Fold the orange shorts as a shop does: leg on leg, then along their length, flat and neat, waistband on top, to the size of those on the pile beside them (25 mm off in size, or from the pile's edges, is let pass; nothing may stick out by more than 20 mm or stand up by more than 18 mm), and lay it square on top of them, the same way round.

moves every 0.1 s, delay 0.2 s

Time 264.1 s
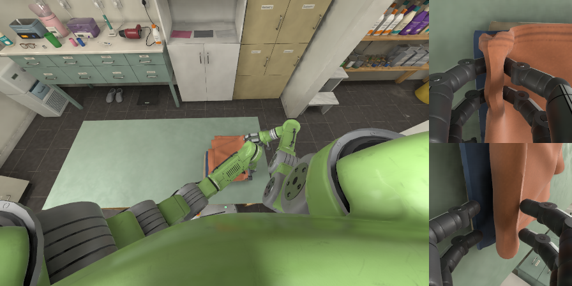C563 R553701351425566498434425498041t518471647i518528647m482529646r482471647e565628291 L544702309510600499401510498003t518505645i518486646m482488646r482506647e478633261 E488563

R511495501500500498500
R509493501500500497500
R508490502500500497500
R508490502500500497500
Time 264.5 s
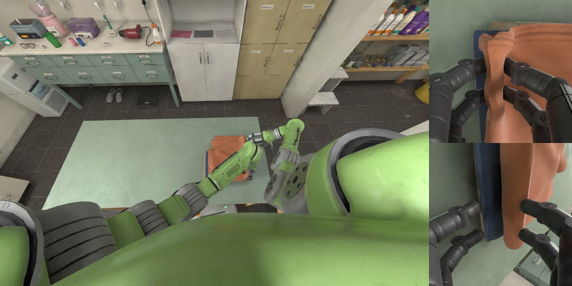C563 R557699352426567498433426499041t518471647i518528647m482529646r482471647e567627292 L544702309510600499401510498003t518505645i518486646m482488646r482506647e478633261 E488563

R507490502500500497500
R507491502500500497500
R507491501500500497500
R507492501
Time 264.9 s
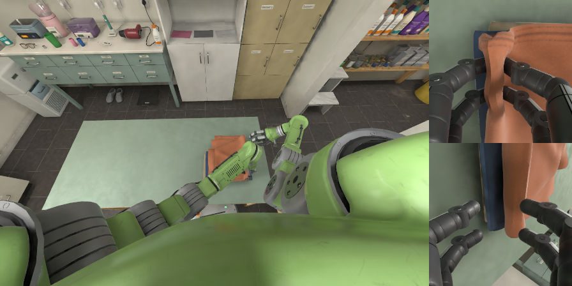C563 R561696353428570498430428499041t518471647i518528647m482529646r482471647e567626292 L544702309510600499401510498003t518505645i518486646m482488646r482506647e478633261 E488563

R506492501500500498500
R505493501500500498500
R503495500500500498500
R501497500
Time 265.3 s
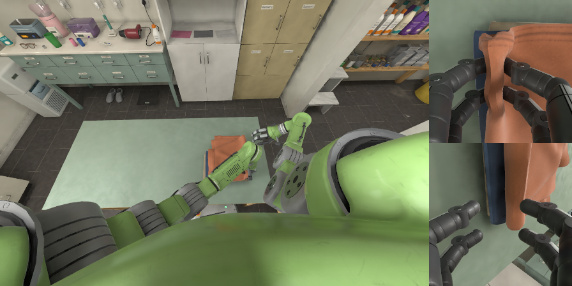C563 R564693354431572498428431499041t518471647i518528647m482529646r482471647e568624293 L544702309510600499401510498003t518505645i518486646m482488646r482506647e478633261 E488563

hold
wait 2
Lt500480487i500533481m500534479r500466476
Lt500498496i500514493m500514492r500489491
Lt500518501i500491500m500490499r500516499
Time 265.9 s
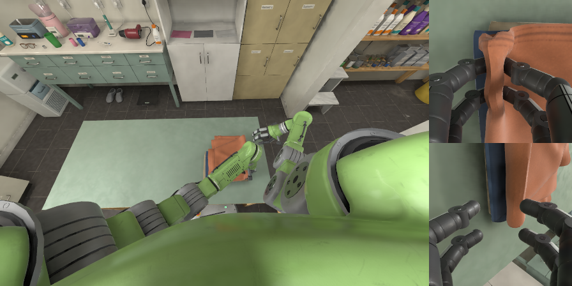C563 R564692355432573498427431499041t518471647i518528647m482529646r482471647e568624293 L544702309510600499401510498003t518505645i518486646m482488646r482506647e478633261 E488563

Lt500524502i500484501m500483500r500524500
Lt500524502i500480502m500479501r500526501
Lt500513501m500486501r500516501
Lt500503500i500495500m500495500r500505500
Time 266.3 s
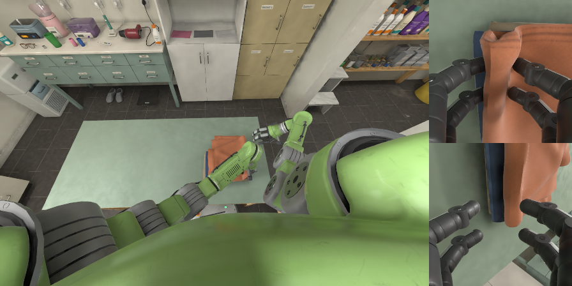C563 R564692355431573498427431499041t518471647i518528647m482529646r482471647e568624293 L544702309510600499401510497031t518524646i518477646m482478646r482521646e478633261 E488563

Li500501500
L500498499t500496499i500507499m500506499r500494499
Lt500491498i500515497m500514497r500487497
Lt500488497i500519495m500518496r500482496
L500499499t500502501i500496501m500496501r500504501
